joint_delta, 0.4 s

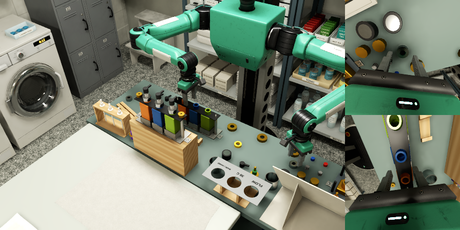R joints 91 21 -86 102 -88 93 -9, 530 -5 146, 0 2 -100, 100 1 0, 54. L joints 106 81 -118 104 -91 78 -7, 498 522 48, 1 0 -100, -50 -87 0, 52. Torso joints 620. Base. Camera 1535 810 1162, -56 -52 -65, -64 77 -7

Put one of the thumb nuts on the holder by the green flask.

R516622516631533515338488 L502500501500501503500500 T498 B500500500
